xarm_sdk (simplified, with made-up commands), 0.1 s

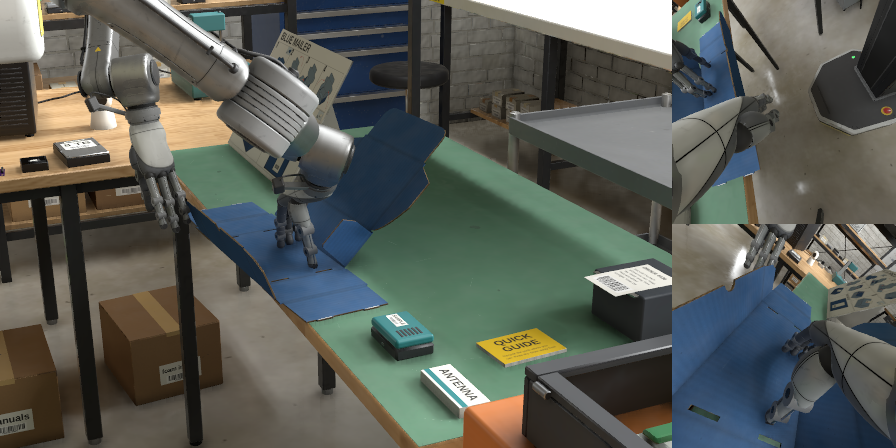R 522 -23 797, 1 1 -100, -4 100 1, 96, tips 10 -4 134, 24 105 136, 6 110 135, -12 109 131. L 316 259 833, -10 40 -91, -23 88 41, 38, tips 30 -104 101, 29 -155 105, 5 -162 115, -19 -156 105. Base. Camera -53 -1641 1477, 35 87 -35, 93 -38 -2
right.set_servo_cartesian([522.0, -23.5, 797.0, 179.3, 0.4, -177.8])
right.set_gripper_position(783)
right.move_thumb(9.6, -4.3, 134.1)
right.move_index(24.5, 105.3, 136.5)
right.move_middle(5.7, 109.5, 134.5)
right.move_ring(-11.6, 109.3, 131.1)
left.set_servo_cartesian([315.5, 259.2, 832.9, 155.8, 0.1, -165.1])
left.set_gripper_position(313)
left.move_thumb(30.4, -104.1, 100.8)
left.move_index(28.7, -155.1, 104.6)
left.move_middle(4.7, -162.0, 114.8)
left.move_ring(-19.3, -156.4, 105.4)
base.move(0.0, 0.0, 0.0)

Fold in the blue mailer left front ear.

right.set_servo_cartesian([519.8, -25.5, 789.8, 180.0, 0.1, -177.6])
right.set_gripper_position(769)
right.move_thumb(9.1, -3.7, 134.2)
right.move_index(24.5, 106.9, 135.8)
right.move_middle(6.7, 107.6, 135.5)
right.move_ring(-11.6, 109.1, 131.2)
left.set_servo_cartesian([347.0, 265.8, 841.0, 155.2, -0.1, -168.3])
left.set_gripper_position(315)
left.move_thumb(30.8, -104.1, 100.8)
left.move_index(28.7, -154.5, 104.4)
left.move_middle(4.6, -166.0, 109.8)
left.move_ring(-19.4, -156.4, 105.4)
base.move(0.2, -0.1, 0.0)
